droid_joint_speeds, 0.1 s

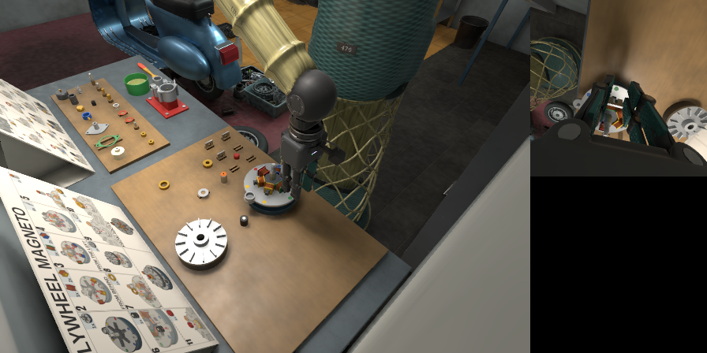R joints 121 15 54 106 -65 -58 4, 665 64 123, 0 0 -100, 94 -33 0, 25. Torso joints 683. Base. Camera 1115 208 655, -60 -30 -74, -48 88 3

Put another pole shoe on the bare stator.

[-0.02, -0.01, -0.03, 0.00, -0.02, 0.03, 0.00, 1.00, -0.001, 0.000, 0.000, 0.00]
